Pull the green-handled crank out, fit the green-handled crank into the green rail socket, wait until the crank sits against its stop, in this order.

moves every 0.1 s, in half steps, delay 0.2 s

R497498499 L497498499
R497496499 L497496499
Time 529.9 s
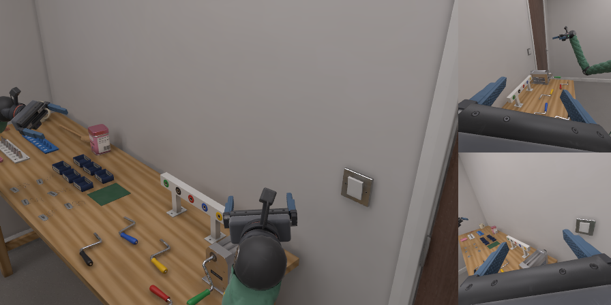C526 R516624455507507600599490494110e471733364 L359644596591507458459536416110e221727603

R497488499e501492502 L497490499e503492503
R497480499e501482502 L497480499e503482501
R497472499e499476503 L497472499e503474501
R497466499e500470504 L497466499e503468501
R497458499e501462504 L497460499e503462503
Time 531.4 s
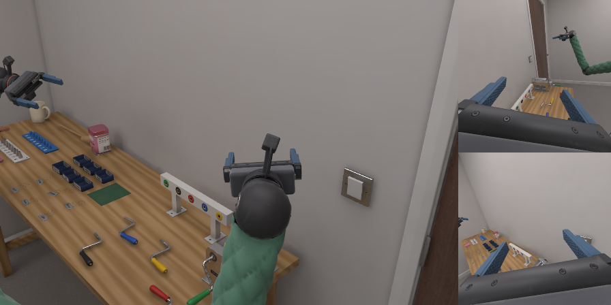C526 R516598455507507599599490494110e472708363 L359617596591507458459536416110e221702604

R497458499e501460502 L497458499e505460502
R497456499e503458501 L497456499e503458503
R497456499e501460504 L497458499e503458503
R497456497e500460504 L497458499e503460501
R495456498e500460504 L496458500e504460500
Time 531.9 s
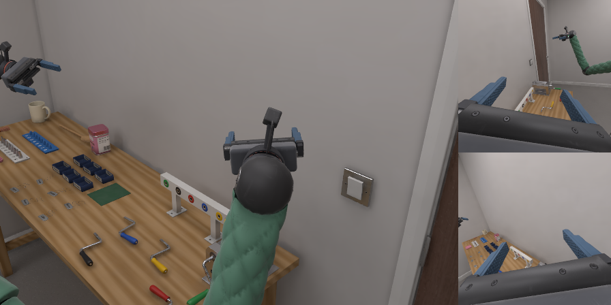C526 R516586455507507599599490494110e472696363 L359605596591507458459536416110e221691604

R496456500e501458504 L495456498e503458503
R497454499e503456501 L497454499e504454505
R497458499e501460502 L497458499e505458502
R497456499e501460504 L497458499e505460502
R497458499e501460504 L497458499e505460502
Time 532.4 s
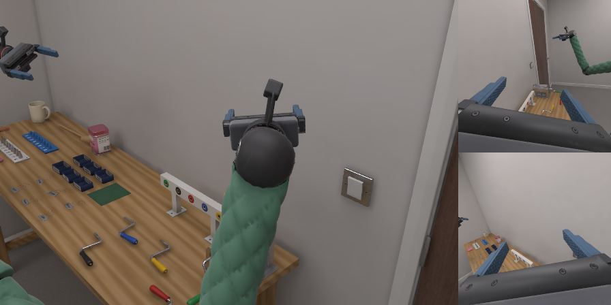C526 R516574454507507599599490494110e472685363 L359594596591507458459536416110e221679604

R497454499e501456504 L497454499e504454505
R497454499e501458504 L495454498e503456503
R497454499e501458504 L495454498e505458502
R497456497e501458502 L497456499e505458502
R497454497e501458502 L497456499e504456505
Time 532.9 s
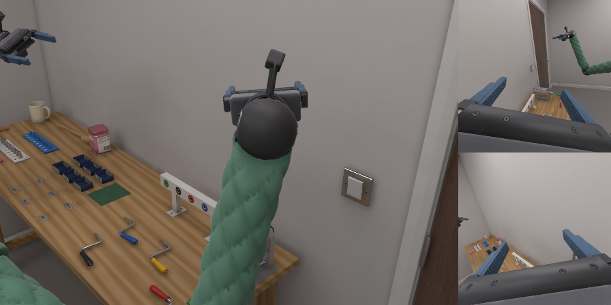C526 R516563455507507599599490494110e472673364 L359582596591507458459536416110e221667604

R497456499e501460504 L497458499e503458503
R497460499e500462504 L497462499e504462500
R496466500e496466506 L497466499e506466498
R496474500e498476505 L496474500e504474499
R497482499e500484504 L496482500e503482501
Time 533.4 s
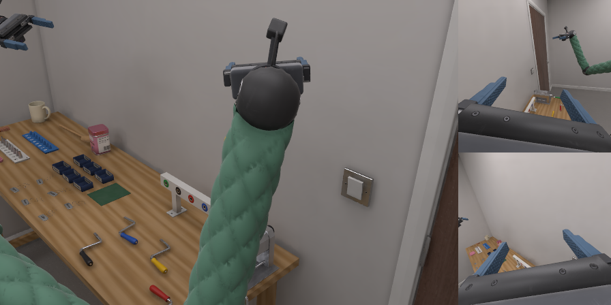C526 R516552454507507599599490494110e471662364 L360571596591507458459536416110e221656604

R497490499
L497494499
hold
hold
hold
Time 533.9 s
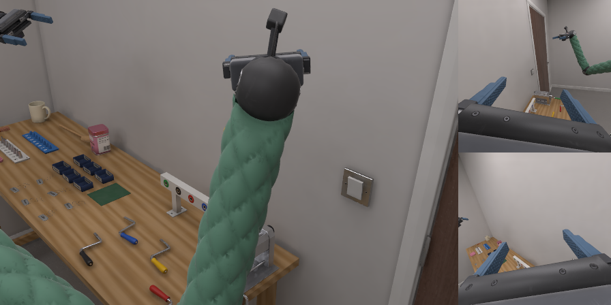C526 R516550455507507599599490494110e471658364 L359569596591507458459536416110e221653603

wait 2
R495496504501498497500
R493496511503498497500e501500502 L497498499
R490496519505496496500e499500498
R486494525508494493500e499502503
R483494530510494492500e500504504
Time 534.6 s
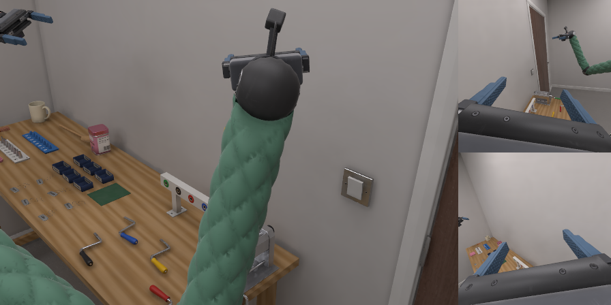C526 R515549457505505600599488495110e471658363 L360569596591507458459536416110e221652603

R482496537512494491500e499504503
R479496542513492489500e499506503
R476496545515492488500e497506503
R473496548517492489500e497508503
R473498553521492488500e497508503
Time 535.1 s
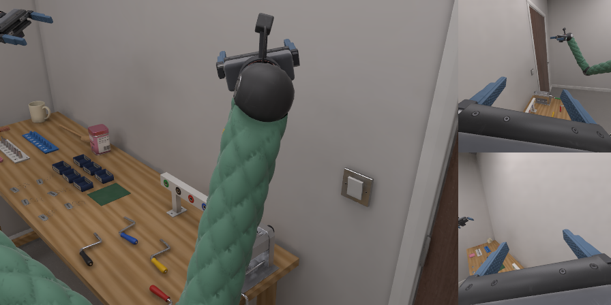C526 R511549467499495600598480500110e470659363 L359569596591507458459536416110e221652603

R472500555522494490500e495510504
R471502554522496492500e495510504
R471506554525498493500e493512503
R473510553527498492500e493512503
R477514551526502495500e493512505
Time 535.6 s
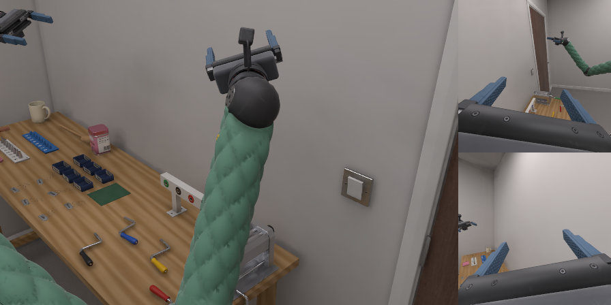C526 R504550482493476597595470500110e468661362 L359569596591507458459536416110e221652603

R478518551525506499500e494514507
R480524550526508501500e491516505
R485532546525512504500e491516505
R491540544522516507500e491516505
R494550541518520508500e489516506
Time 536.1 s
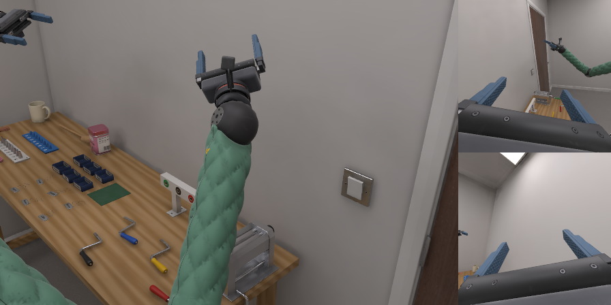C526 R498556498496453588594469488110e466664361 L359569596591507458459536416110e221652603

R499560539515524511500e489518504
R501570536509526514500e489518504
R503580531504528516500e488516502
R504592528500532517500e487516500
R505600524494532517500e490514502
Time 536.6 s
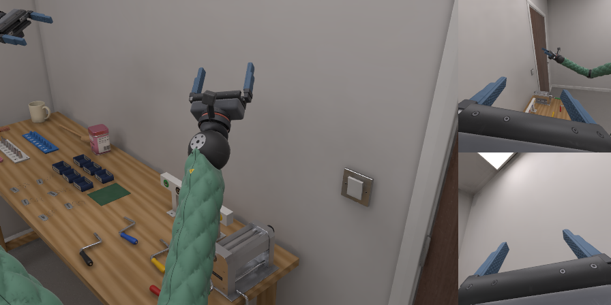C526 R498573509520443580592482464110e462668360 L359569596591507458459536416110e221652603

R503614520488534519500e489512500
R499618513484534521500e491510499
R492628507478534521500e491510499
R488632502471532519500e490510497
R482634496467530519500e489510498
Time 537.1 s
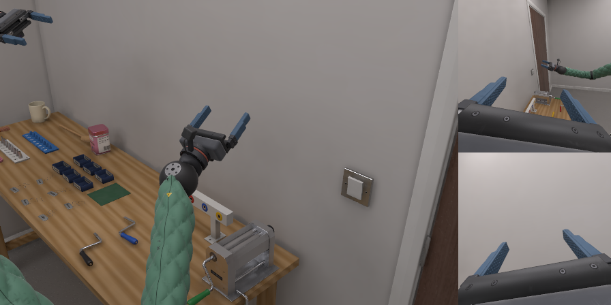C526 R499604515554457572578492438110e458672358 L359569596591507458459536416110e221652603

R476634488465528520500e489510500
R470636481462526518500
R466628477459522517500
R462624472459520517500
R458616467459516517500
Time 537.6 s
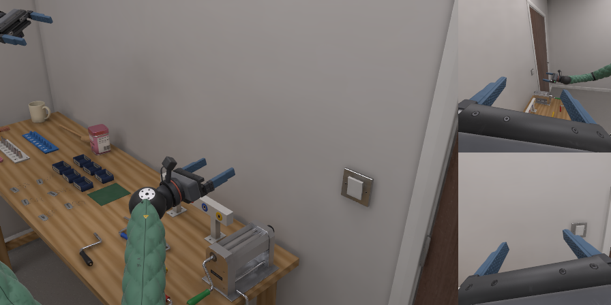C526 R492641513577491563561481423110e454675356 L359569597591507458459536416110e221652603

R454608462459514515500
R455596459460512513500e496506501
R456586461464510511500e497506503
R458574462468508512500
R461564463470506511500
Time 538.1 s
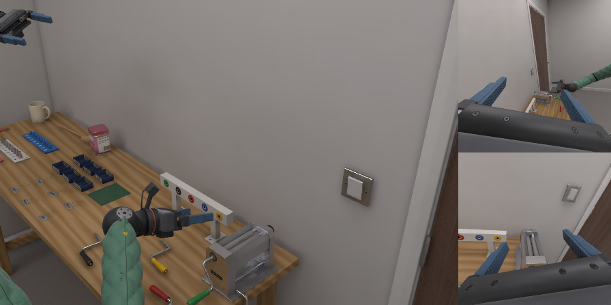C526 R480672504584524549554459427110e451677353 L359569597591507458459536416110e221652603

R463554465471504509500
R467546468475504507500
R475534473481502507500
R482524479487502505500
R486516486491502504500
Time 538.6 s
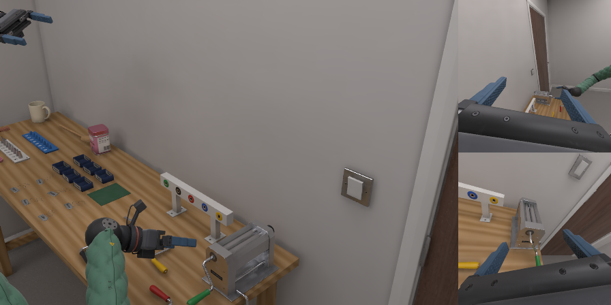C526 R469688495583543536555445438110e449678352 L359569597591507458459536416110e221652603

R493506492
R499500496498500501500
hold
hold
hold
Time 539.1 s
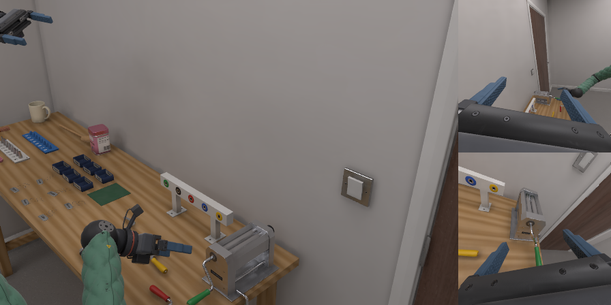C526 R467691493583546533556442440110e448679352 L359569597591507458459536416110e221652603

hold
hold
R500496494
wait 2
R511510502500500500460
R526524507500500500460
R543540512500500500460
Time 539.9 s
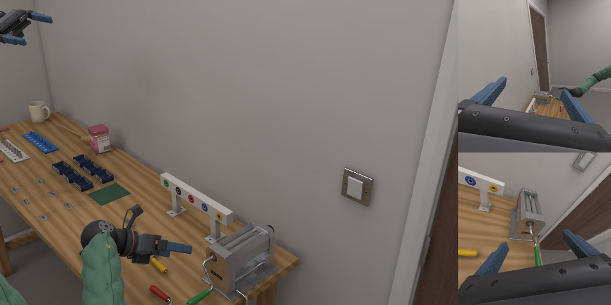C526 R467691493583546533556442440110e448678352 L359569597591507458459536416110e221652603

R551548515502500499460
R556548518502500499462
R553542516
R542532514
R529520508
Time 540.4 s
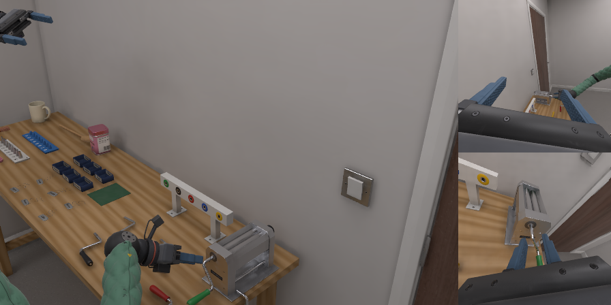C526 R481703497583545533555442440031e449679353 L359569597591507458459536416110e221652603

R519510506
R513504501
R506502500
hold
hold
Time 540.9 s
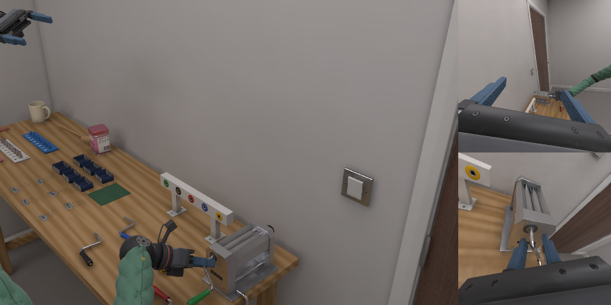C526 R487708500583545533555442440031e450679356 L359569597591507458459536416110e221652603

R501498497500500500469
hold
hold
R502494495500500500500
hold
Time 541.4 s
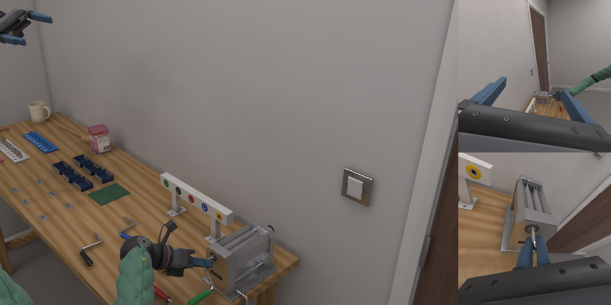C526 R487708501583545533556443440009e450679356 L359569597591507458459536416110e221652603

hold
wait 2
R494496489
R485496482500500500500
R472498470
R462496467
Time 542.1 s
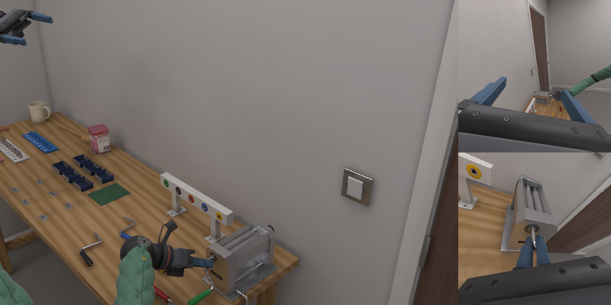C526 R487708500582546534556443441008e450679356 L359569597591507458459536416110e221652603

R446488486503500503500
R433478514507500506500
R431476549510502509500
R434476574512502510500
R440480584512500510500
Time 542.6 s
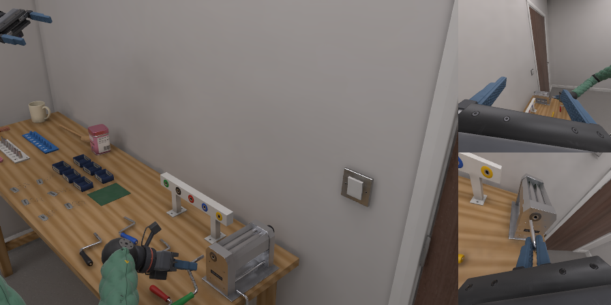C526 R474706497581547535558445440008e447680353 L359569596591507458459536416110e221652603

R439482589513500512500
R444484589513500512500e467560600
R446488589513500512500e462556599
R446490589513500512500
R446494591513498512500
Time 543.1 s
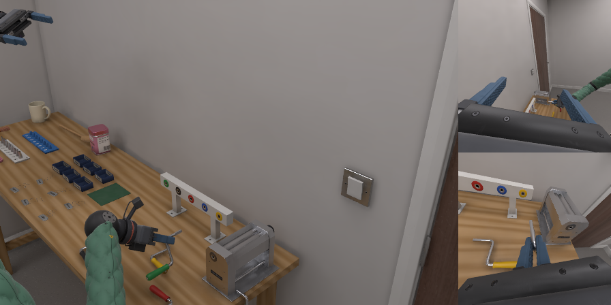C526 R458702521576551540562460433008e440697377 L359569597591507458459536416110e221652603

R448496594515500511500
R451500593513500512500
R451502593513500512500e457530595
R453504592513500512500e453526592
R454508594513500512500e455520591
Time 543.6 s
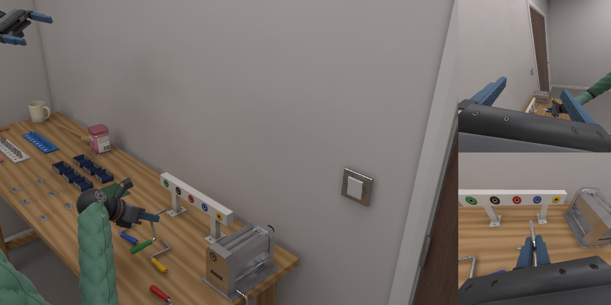C526 R443701547570554546566476429008e430708404 L359569597591507458459536416110e221652604

R458510595513498512500e460512588
R466514598515498511500
R474518597513500512500
R490520587510500509500
R505516575507500506500
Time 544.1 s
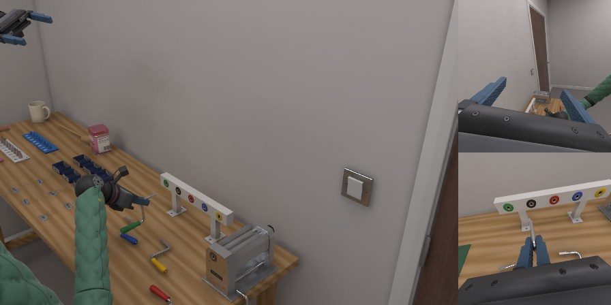C526 R432704575564556553568492427008e418713427 L359569597591507458459536416110e221652604

R516510549
R521504526503500501500
R518500513
R513498506
R507498502
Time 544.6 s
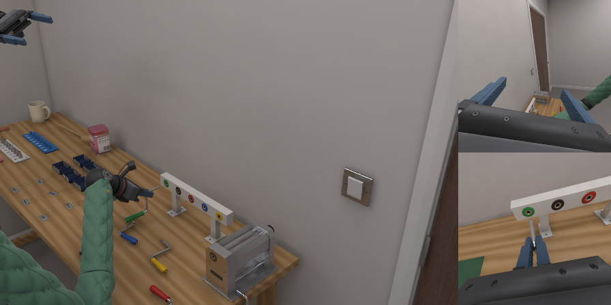C526 R433709594561556556568500426008e415711441 L359569597591507458459536416110e221652604

R504496500
R502496499
hold
hold
hold
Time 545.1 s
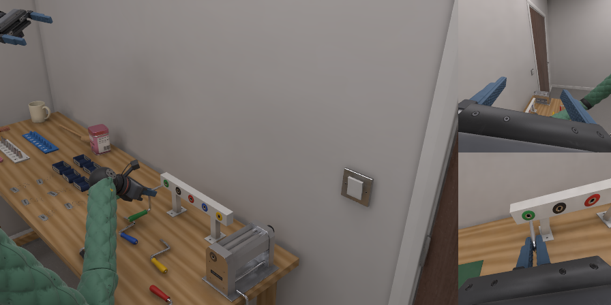C526 R435709595561556556568500426008e416711443 L359569597591507458459536416110e221652604

hold
R504496505
R506496511
R506494511e497496520
R507496506e496496517
R508496504e499496513
R508496504
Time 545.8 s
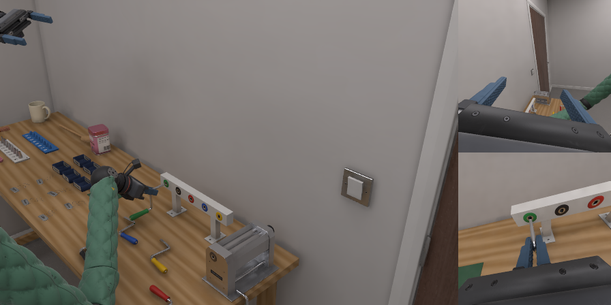C526 R436709597561556556568500426008e416710444 L359569597591507458459536416110e221652604

R505496502
R503496503
R504496500
R504496500
hold
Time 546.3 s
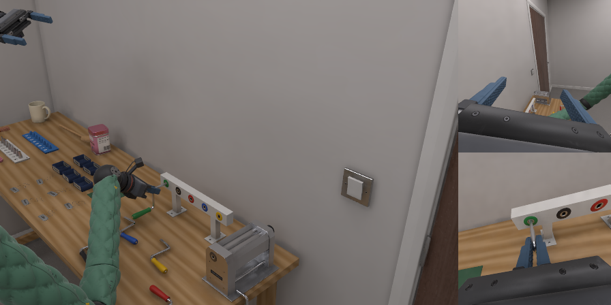C526 R438709599561556556568500427008e417710446 L359569597591507458459536416110e221652604

hold
hold
R505496502
R511496507
R514496510
R514496510
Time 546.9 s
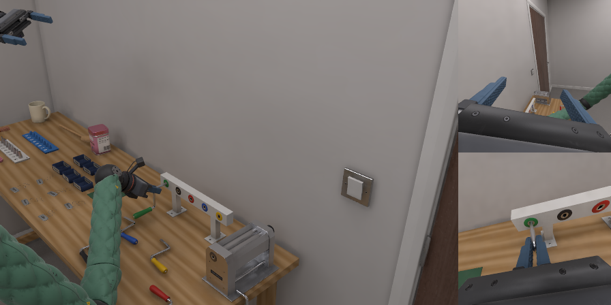C526 R439709600561556556568500427008e417709446 L359569597591507458459536416110e221652604

R511496507
R510496505
R508496504
hold
hold
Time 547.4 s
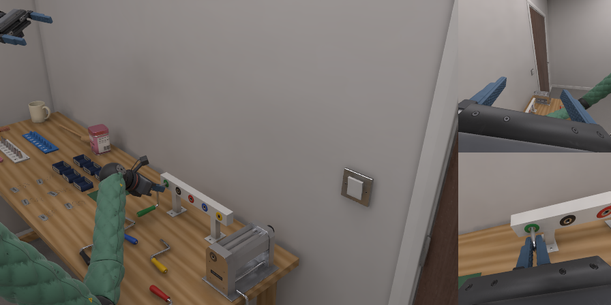C526 R441709602561556556568500427008e418708449 L359569597591507458459536416110e221652604

hold
R501496497
R499496496
R498496494
hold
hold
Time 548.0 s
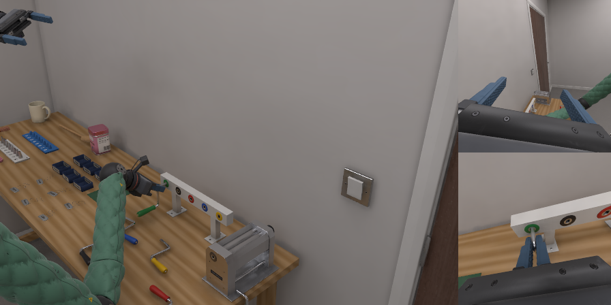C526 R441709602561556556568500426008e418708449 L359569597591507458459536416110e221652604

R498496494501500502522
hold
R499496496500500500500
hold
hold
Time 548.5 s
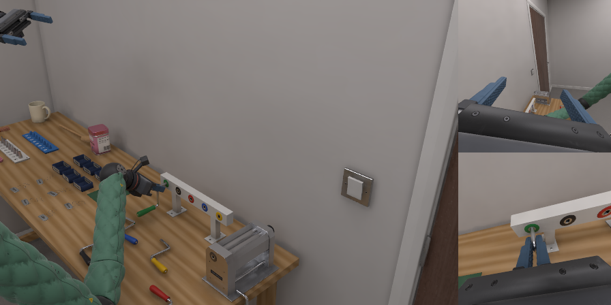C526 R441709602560556557568501427021e418708448 L359569597591507458459536416110e221652604

hold
R495492493500500500540
R487484483500500500540
R475472473500500500539
R465460464
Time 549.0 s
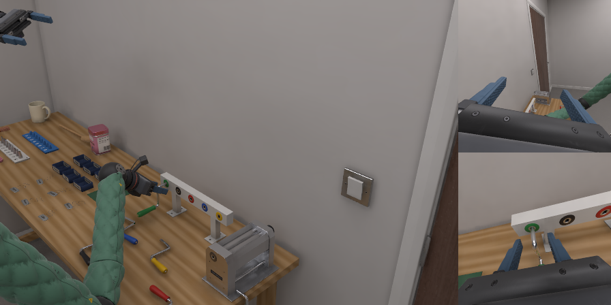C526 R440708601561556556568500427062e418708448 L359569597591507458459536416110e221652604

R456452457e486510490
R452446452e482510492
R459450458
R469460469
R482476479
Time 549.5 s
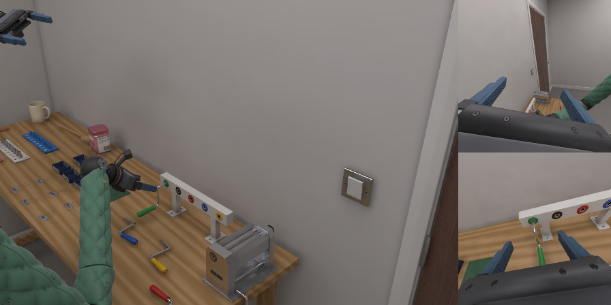C526 R429696591561556557568500427091e416711444 L359569596591507458459536416110e221652604

hold
R499496496
hold
hold
hold
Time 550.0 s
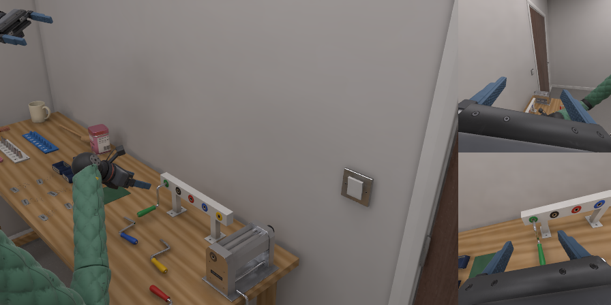C526 R426692588561556556568500427091e415711443 L359569597591507458459536416110e221652604

hold
hold
hold
hold
hold
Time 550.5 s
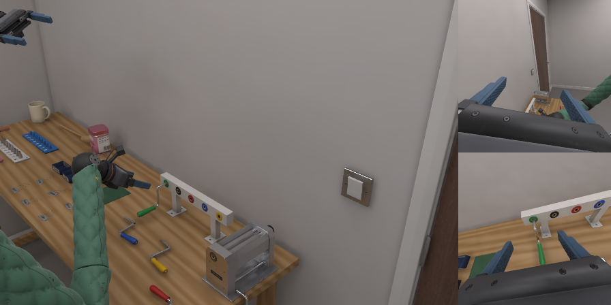C526 R426692588561556556568500427091e415711443 L359569597591507458459536416110e221652604

hold
hold
hold
hold
hold
